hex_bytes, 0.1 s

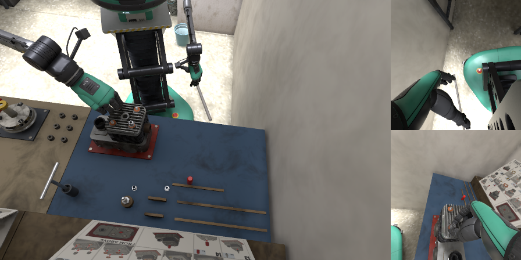R -214 552 391, 13 97 20, 85 0 -53, 1, tips 15 35 125, 16 58 126, 6 44 66, -10 42 59, -22 41 54. L 6 886 834, -40 76 52, -57 -65 51, 96, tips 15 12 123, 21 -106 124, 4 -106 125, -13 -107 122, -28 -104 102. Base. Camera 1522, 5 87 48, 100 -6 0

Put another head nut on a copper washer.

8047F68037907F99DDFFF800800800800800800800800800800800800800800800800800800800800800000800800800800800800800800800800800800800800800800800800
